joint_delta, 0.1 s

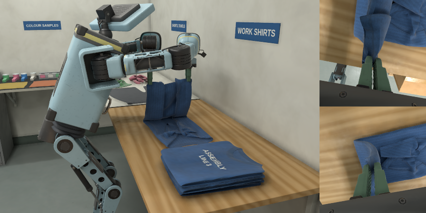R joints 121 20 -85 85 -85 97 -114, 533 -73 260, 1 1 -100, -1 -100 -1, 8. L joints 122 0 -81 108 -80 96 -72, 313 -73 258, -1 0 -100, -1 -100 0, 5. Torso joints 427. Base. Camera -76 -1481 588, 29 91 -30, 95 -30 -1

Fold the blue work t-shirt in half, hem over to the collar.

R480535492529485485491499 L484468477471472483498502 B500500500
